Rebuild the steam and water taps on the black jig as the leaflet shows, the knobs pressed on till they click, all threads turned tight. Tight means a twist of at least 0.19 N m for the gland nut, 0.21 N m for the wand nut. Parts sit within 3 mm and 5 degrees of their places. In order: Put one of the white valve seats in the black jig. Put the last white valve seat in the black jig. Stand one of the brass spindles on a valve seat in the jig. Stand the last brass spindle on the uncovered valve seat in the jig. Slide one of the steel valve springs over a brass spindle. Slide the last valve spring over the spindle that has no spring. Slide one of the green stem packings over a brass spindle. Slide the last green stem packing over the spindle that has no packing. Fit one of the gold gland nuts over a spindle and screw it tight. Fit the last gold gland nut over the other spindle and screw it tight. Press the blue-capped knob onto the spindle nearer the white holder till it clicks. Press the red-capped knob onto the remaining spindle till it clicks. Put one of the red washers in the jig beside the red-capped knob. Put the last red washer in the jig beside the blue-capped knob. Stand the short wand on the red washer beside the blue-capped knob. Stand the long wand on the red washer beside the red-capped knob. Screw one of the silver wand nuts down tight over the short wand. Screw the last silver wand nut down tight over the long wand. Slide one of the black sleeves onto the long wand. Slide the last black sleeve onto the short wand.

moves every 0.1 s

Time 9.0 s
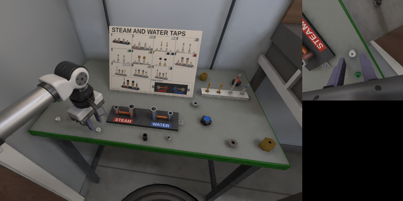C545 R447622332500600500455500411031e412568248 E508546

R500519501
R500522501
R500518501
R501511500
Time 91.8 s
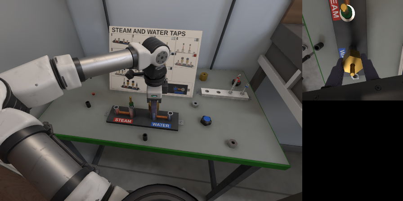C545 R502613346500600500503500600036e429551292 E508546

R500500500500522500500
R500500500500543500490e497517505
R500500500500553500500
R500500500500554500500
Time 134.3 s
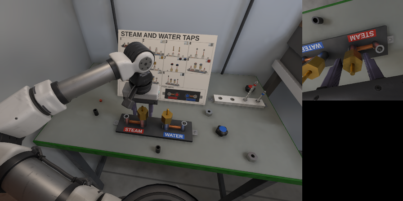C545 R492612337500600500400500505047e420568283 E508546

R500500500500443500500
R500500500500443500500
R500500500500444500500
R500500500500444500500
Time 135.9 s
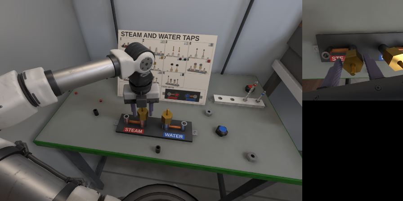C545 R492613337500600499599500515047e422553279 E508546

R500500500500444500500e501496499
R500500500500444500500e500500500
R500500500500443500500e500500500
R500500500500443500500e499504501
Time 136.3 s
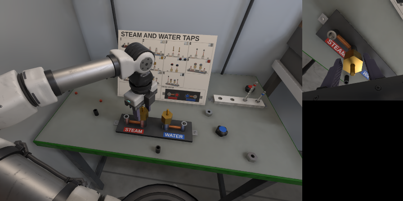C545 R492613337500600500555500583047e422552279 E508546

R500500500500445500500
R501500500500454500500
R500500500500466500500
R500500500500481500500
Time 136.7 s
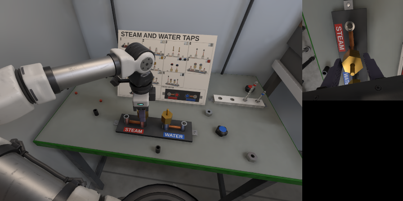C545 R492613337500600500498500600047e423548278 E508546

hold
hold
R500500500500501500482
hold
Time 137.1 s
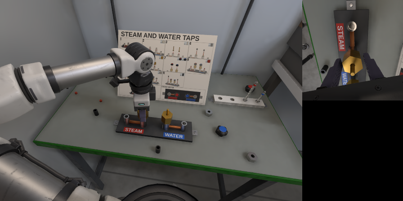C545 R492613337500600500496500600047e424547277 E508546

R500500500500500500500
hold
hold
hold
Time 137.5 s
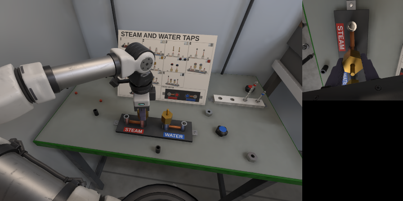C545 R492613337500600499496501600036e424547277 E508546

R500500500500504500500
R500500500500522500500e496513503
R500500500500543500490
R500500500500553500500
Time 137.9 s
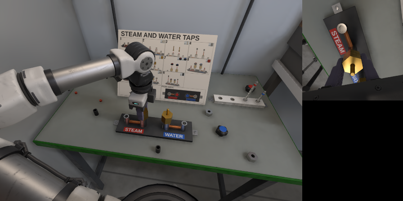C545 R492613337500600500537500593036e422551278 E508546

R500500500500554500500
R500500500500555500500
R500500500500555500500e496523507
R500500500500555500500
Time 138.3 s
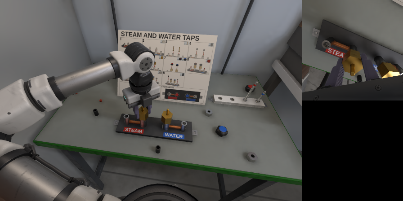C545 R492613337500600500593500538036e421561281 E508546

R500500500500555500500
R500500500500555500500
R500500500500555500500
R500500500500555500500e500500500
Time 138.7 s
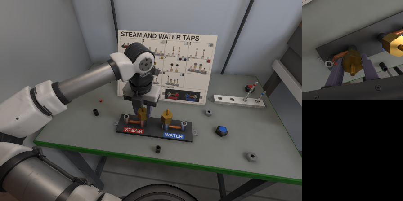C545 R492613337500600499591500459036e420568283 E508546

R500500500500555500500
R500500500500555500500e500503501
R499500500500555500500e500498499
R499500500500555500500
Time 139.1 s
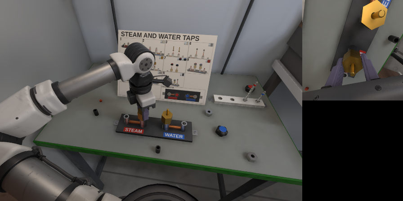C545 R492613337500600499533499406036e420568283 E508546

R499500500501554500500e500498498
R500500500501555500500e500496498
R500500500500555500500
R499500500501555500500e500501499
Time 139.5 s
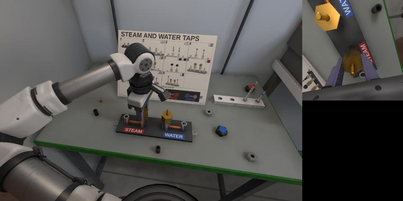C545 R492613337500600499455500411036e420569284 E508546

R499500500501555500500e501495498
R499500500501555500500
R500500500501555500500e500502500
R500500500501555500500e501496499
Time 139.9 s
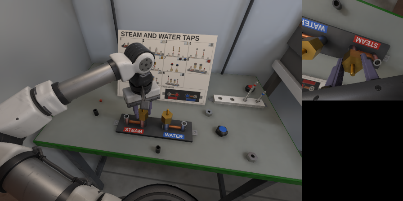C545 R492613337500600499404500472036e420568283 E508546

R500500500501555500500
R500500500500555500500e500503501
R500500500500551500500e499497498
R500500500500532500500
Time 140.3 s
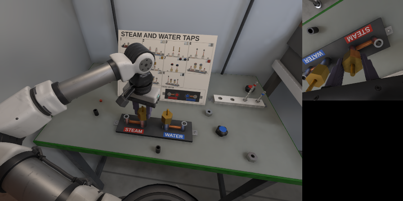C545 R492613337500600500410500544036e420568283 E508546

R500500500500512500500
hold
hold
R500500500500500500511
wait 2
